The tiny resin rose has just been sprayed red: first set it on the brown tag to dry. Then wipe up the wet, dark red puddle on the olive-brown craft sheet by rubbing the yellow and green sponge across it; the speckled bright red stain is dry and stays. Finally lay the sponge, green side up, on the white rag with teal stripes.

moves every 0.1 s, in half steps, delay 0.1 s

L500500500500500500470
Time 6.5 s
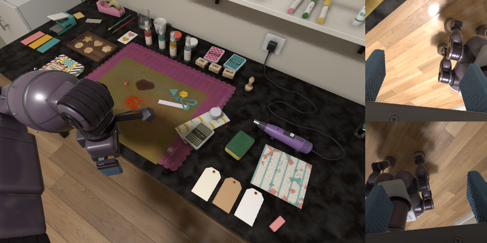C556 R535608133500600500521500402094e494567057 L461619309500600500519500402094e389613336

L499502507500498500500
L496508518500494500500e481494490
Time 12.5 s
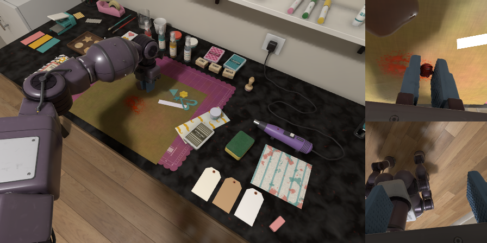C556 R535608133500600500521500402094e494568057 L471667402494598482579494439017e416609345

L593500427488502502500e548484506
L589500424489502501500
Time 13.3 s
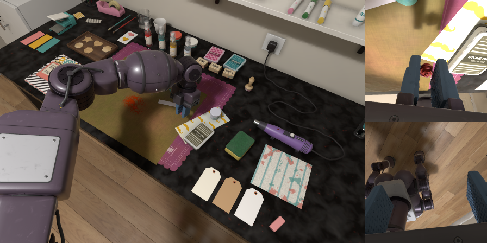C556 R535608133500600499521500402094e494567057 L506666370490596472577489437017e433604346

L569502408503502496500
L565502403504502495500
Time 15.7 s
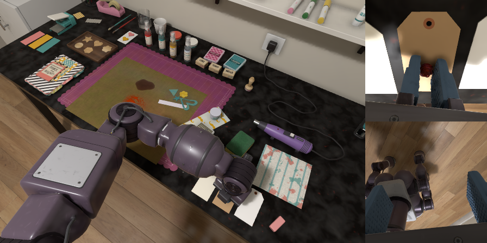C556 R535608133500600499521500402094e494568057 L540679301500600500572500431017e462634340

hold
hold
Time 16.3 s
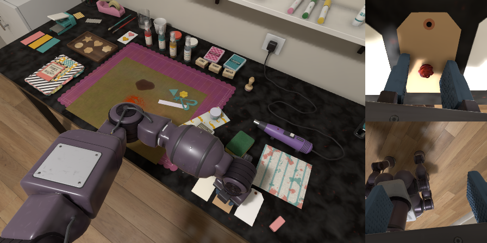C556 R535608133500600500521500402094e494568057 L540679301500600500572500431040e462634339

L501476502500500500540
L505454513500500500540
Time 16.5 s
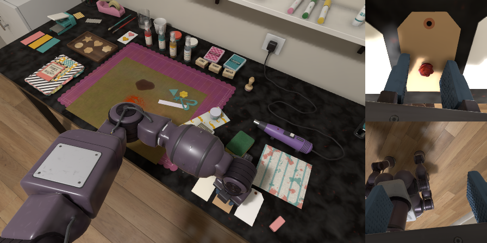C556 R535608133500600500521500402094e494568057 L540678301500600500572500431040e462634340

L511440530500500500540
L521448559500500500540
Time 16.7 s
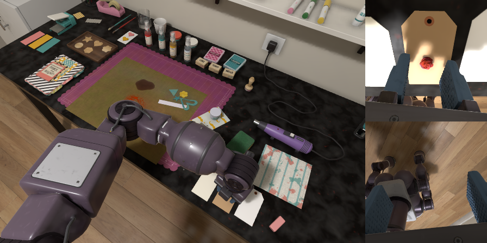C556 R535608133500600500521500402094e494568057 L540673302500600500572500431044e462632340

L531466581500500500540
L537484598500500500528
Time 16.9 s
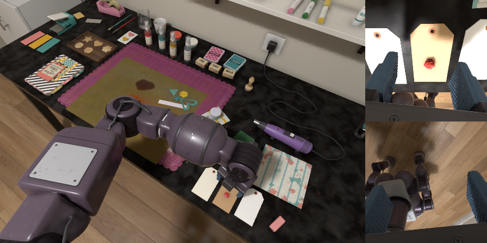C556 R535608133500600500521500402094e494568057 L542668309500600500572500431073e462628341

L539494601
L539500601
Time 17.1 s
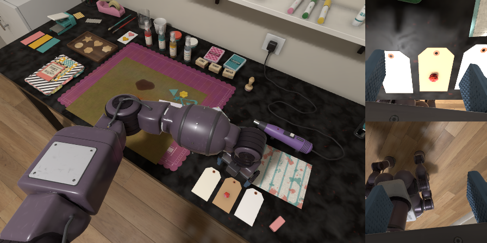C556 R535608133500600500521500402094e494568057 L546666319500600500572500431094e463626341

L539500601e520492494
L535502594502502499500
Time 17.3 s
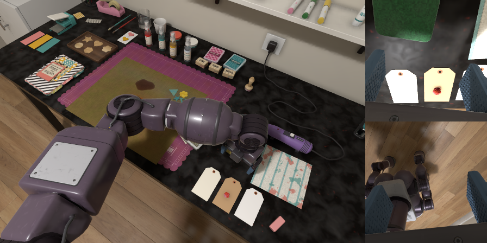C556 R535608133500600500521500402094e494568057 L550666329500600499572500431094e464626341

L531500581502502499500
L521508554
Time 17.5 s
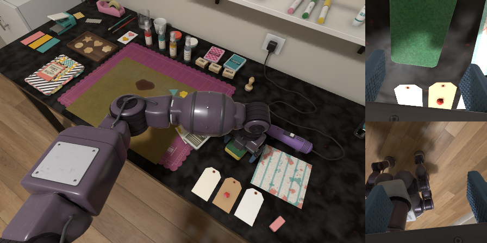C556 R535608133500600499521500402094e493567057 L553666338500600499572500430094e466625340

L512512532
L505510513
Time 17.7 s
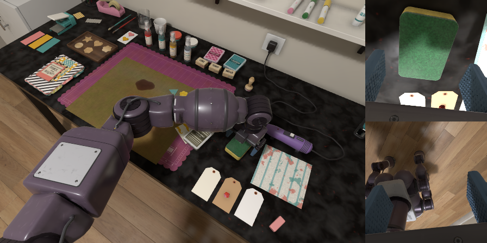C556 R535608133500600499521500402094e493567057 L555667343500600499572500430094e469626339

hold
hold
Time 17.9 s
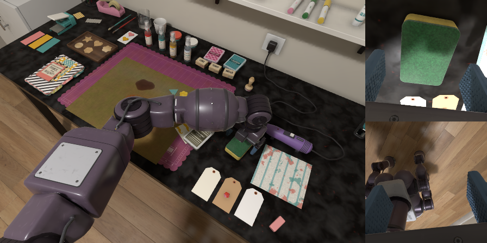C556 R535608133500600499521500402094e493567057 L556668344500600500572500430094e469626339

hold
hold
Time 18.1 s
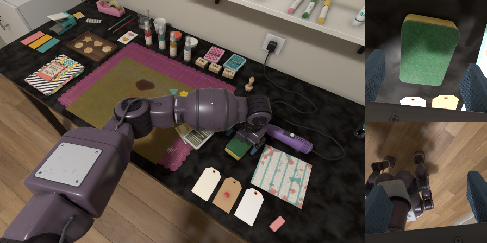C556 R535608133500600500521500402094e493567057 L556668344500600500572500430094e469626339

L499508498
L499518498500498500483
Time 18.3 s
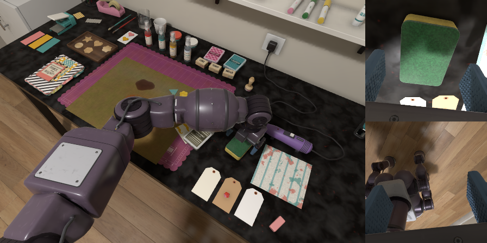C556 R535608133500600500521500402094e493567057 L556668344500600500572500430094e469626339

L499532498
L499538498
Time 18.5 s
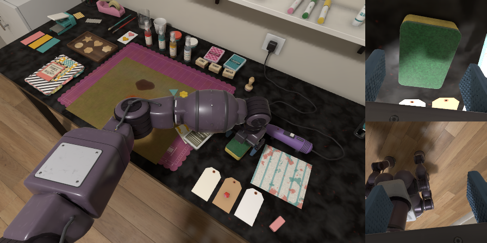C556 R535608133500600500521500402094e493567057 L556670344500600500572500431094e469627339

L499534498
L500524500
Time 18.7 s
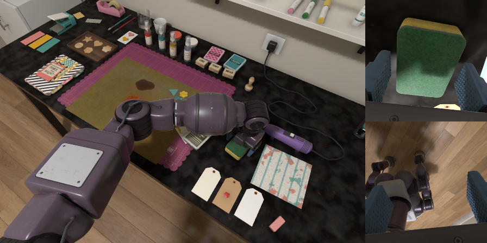C556 R535608133500600500521500402094e493567057 L556674344500600500572500431077e469629338

L500512500
hold
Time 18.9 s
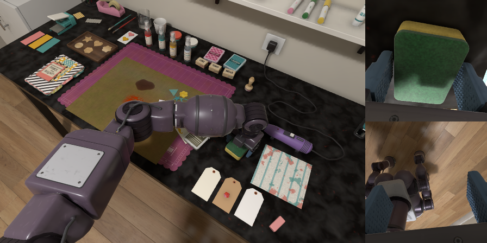C556 R535608133500600500521500402094e493567057 L556676344500600500572500431077e469630338

L500500500
L500500500500500500471
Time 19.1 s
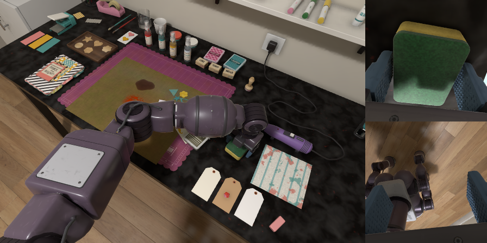C556 R535608133500600500521500402094e493567057 L556676344500600500572500431077e469630338

hold
hold
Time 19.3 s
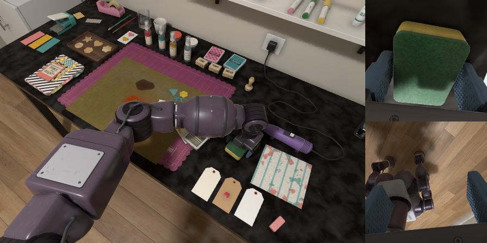C556 R535608133500600500521500402094e493567057 L556676344500600500572500431074e469630338

hold
hold
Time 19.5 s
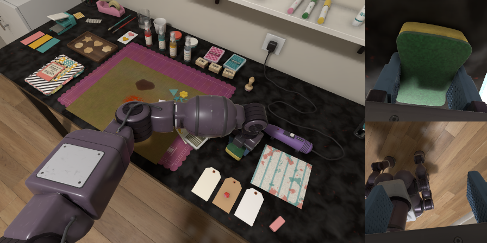C556 R535608133500600500521500402094e493567057 L556676344500600500572500431051e469630338

L500502500500500500495
hold
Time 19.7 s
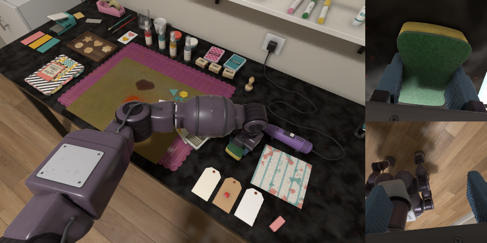C556 R535608133500600500521500402094e493567057 L556676344500600500572500431048e469630338

hold
L500490500
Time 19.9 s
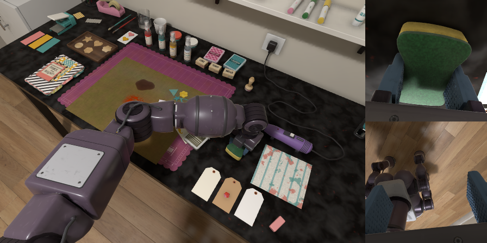C556 R535608133500600500521500402094e493567057 L556676344500600500572500431048e469630338

L496474502
L483452511500498500496
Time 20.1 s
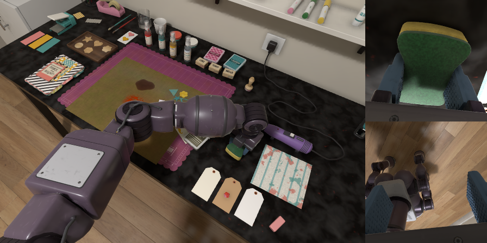C556 R535608133500600499521500402094e493567057 L556675344500600500572500431048e469630338

L462442522500496500509
L433450537500492500500
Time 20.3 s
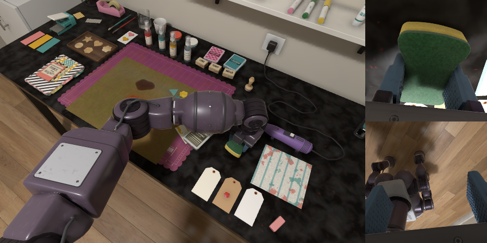C556 R535608133500600500521500402094e493567057 L553670345500600500573500432047e468628339

L416470546500490500500
L439488534
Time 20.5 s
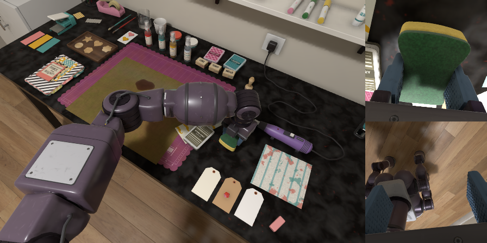C556 R535608133500600500521500402094e493567057 L546665349500600500575500434049e462623342

L475496513
L499502498498500501497
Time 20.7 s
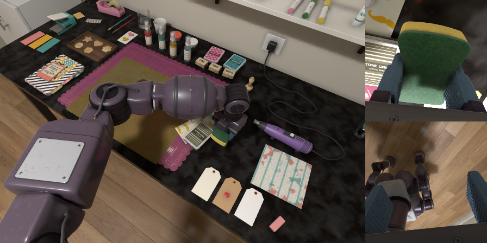C556 R535607133500600500520500402094e493567057 L541664352501600500576500435049e455618344

hold
hold
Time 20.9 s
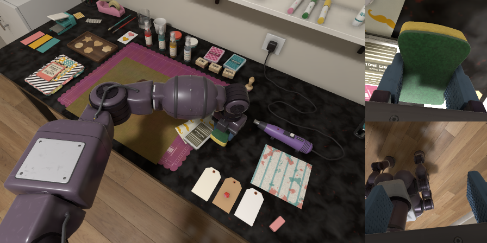C556 R535608133500600499521500402094e493567057 L541665352500600500576500435049e454618344

L500498500
hold
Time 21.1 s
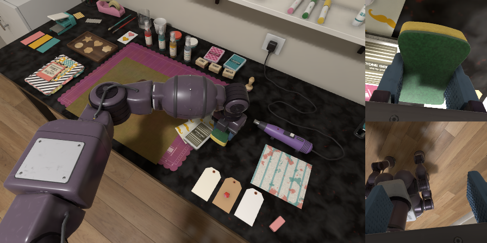C556 R535608133500600499521500402094e493567057 L541664352500600500576500435049e454618344

hold
hold
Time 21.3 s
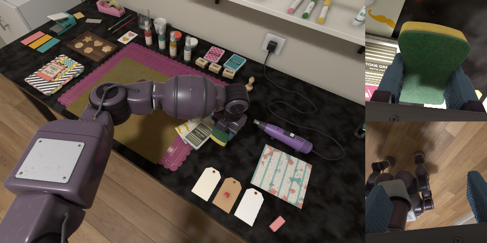C556 R535608133500600500521500402094e493567057 L541664352500600500576500435049e454618344

L490500507500498500492
L477500516500496500500
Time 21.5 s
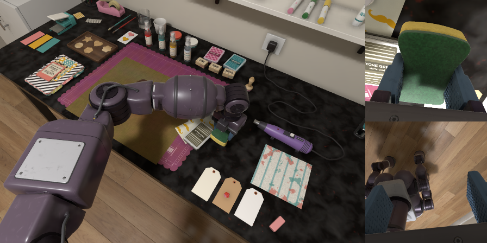C556 R535608133500600500521500402094e493567057 L541664352500600500576500435044e454618344

L455500530500494500500
L434500543500492500490
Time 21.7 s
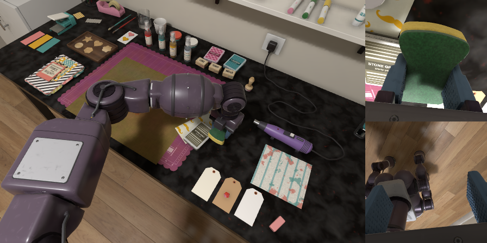C556 R535608133500600499521500402094e493567057 L538664354500600500577500436044e452616345

L419500556501490502490e445394504
L412500561499490503506e459356490
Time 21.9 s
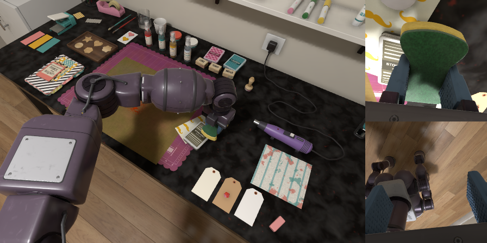C556 R535608133500600500521500402094e493567057 L531665359500600500579500439038e447611345

L438498546
hold
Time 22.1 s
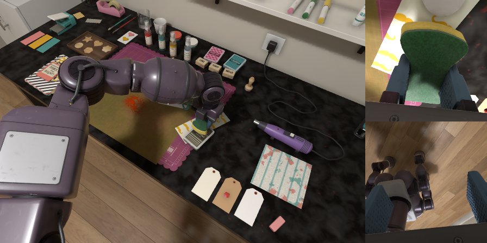C556 R535608133500600500521500402094e493567057 L522664365499600500581501441037e442597345

hold
L502502499500500500496
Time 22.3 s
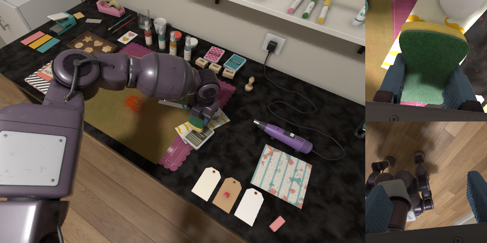C556 R535608133500600499521500402094e493567057 L521665366499600500581500441046e442592344

hold
L500496500
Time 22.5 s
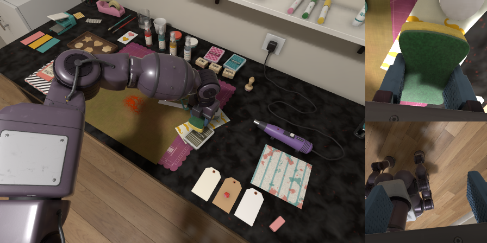C556 R535608133500600499521500402094e493567057 L521665366499600500581500441046e442591344

hold
hold
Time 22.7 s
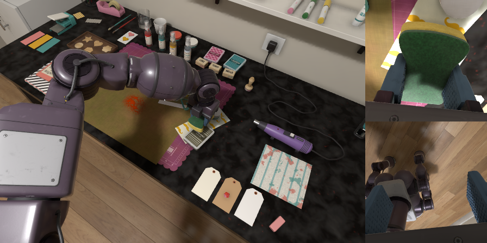C556 R535608133500600500521500402094e493567057 L521664366499600500581500441045e442591344

hold
hold
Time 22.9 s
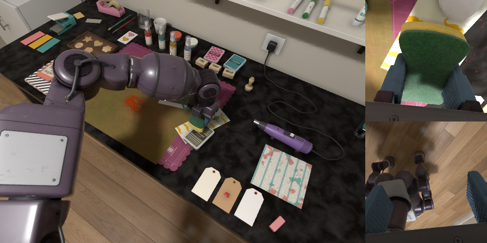C556 R535608133500600500521500402094e493567057 L521664366499600500581500441045e442592344

L500502500500500500496
L497502504500500500508
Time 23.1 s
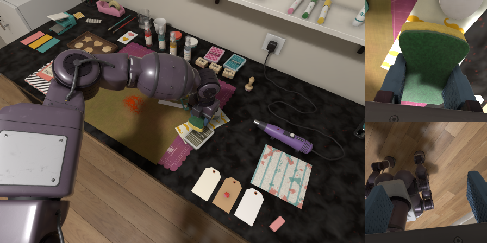C556 R535608133500600500521500402094e493567057 L521664366499600500581500441044e442591344

L488500511500498500490
L475498526500494500490
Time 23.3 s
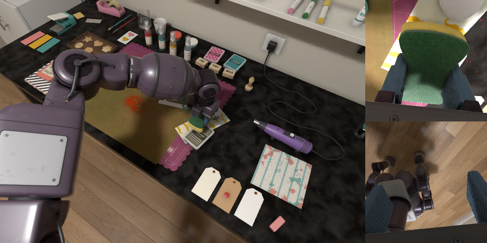C556 R535608133500600500521500402094e493567057 L521665366499600500581500441044e442591344

L458500544500492500490
L443502559500492500500
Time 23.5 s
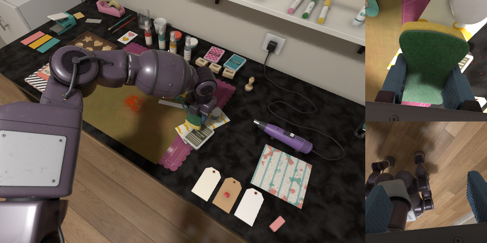C556 R535608133500600500521500402094e493567057 L518664369500600500582500443044e441588343

L431500572500492500500
L425498577500492500514
